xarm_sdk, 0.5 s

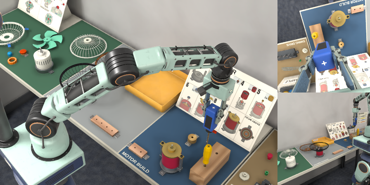R 542 -316 318, -3 1 -100, -16 99 2, 41. Base. Camera -315 -905 1418, 46 55 -70, 76 -65 -1
arm.set_servo_cartesian([542.3, -316.1, 318.3, 178.9, -1.4, -171.1])
arm.set_gripper_position(252)
base.move(0.0, 0.0, 0.0)

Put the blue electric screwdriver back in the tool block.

arm.set_servo_cartesian([584.4, -339.3, 277.8, 179.7, -0.7, -172.6])
arm.set_gripper_position(195)
base.move(-0.1, 0.2, 0.0)
